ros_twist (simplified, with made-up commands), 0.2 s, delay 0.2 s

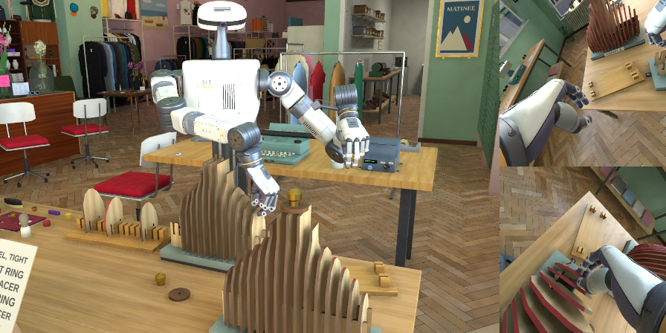R 579 164 186, -11 -32 -94, 24 91 -34, 3, tips 16 39 124, 22 58 125, 4 57 124, -10 40 67, -22 39 60. L 440 440 293, 0 0 -100, -98 -17 0, 23, tips 15 -28 124, 23 -66 126, 6 -66 125, -10 -40 66, -22 -39 60. Base. Camera 1792 227 637, -96 -7 -26, -7 100 -1

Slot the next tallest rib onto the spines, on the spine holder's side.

right_twist: {linear: {x: 0.000, y: -0.001, z: -0.006}, angular: {x: 0.00, y: 0.00, z: 0.00}}
right_gripper: {position: 0.000}
right_thumb: {thumb_x: 0.000, thumb_y: -0.019, thumb_z: 0.007}
right_index: {index_x: 0.004, index_y: 0.008, index_z: 0.006}
right_middle: {middle_x: 0.000, middle_y: 0.000, middle_z: 0.000}
right_ring: {ring_x: 0.000, ring_y: 0.000, ring_z: 0.000}
right_little: {little_x: 0.000, little_y: 0.000, little_z: 0.000}
left_twist: {linear: {x: 0.000, y: 0.000, z: 0.000}, angular: {x: 0.00, y: 0.00, z: 0.00}}
left_gripper: {position: 0.023}
left_thumb: {thumb_x: 0.000, thumb_y: 0.000, thumb_z: 0.000}
left_index: {index_x: 0.000, index_y: 0.000, index_z: 0.000}
left_middle: {middle_x: 0.000, middle_y: 0.000, middle_z: 0.000}
left_ring: {ring_x: 0.000, ring_y: 0.000, ring_z: 0.000}
left_little: {little_x: 0.000, little_y: 0.000, little_z: 0.000}
cmd_vel: {linear: {x: 0.000, y: 0.000}, angular: {z: 0.00}}
